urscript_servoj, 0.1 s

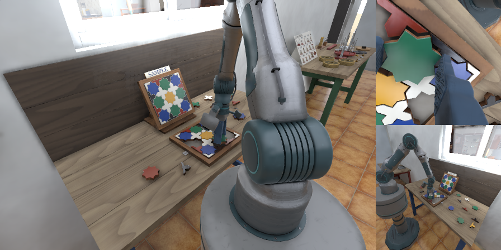R joints 18 39 121 11 30 -71, 431 -106 58, -13 14 -98, -67 72 19, 64. Torso joints 245. Base. Camera -172 272 611, 78 -31 -55, -40 -92 -4
servoj([0.3160, 0.6842, 2.1056, 0.1894, 0.5284, -1.2351])
rq_move(73)
set_torso([0.245])
set_base([0.000, 0.000, 0.0000])

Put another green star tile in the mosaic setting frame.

servoj([0.3164, 0.6879, 2.1086, 0.1918, 0.5212, -1.2379])
rq_move(100)
set_base([0.000, 0.000, 0.0001])
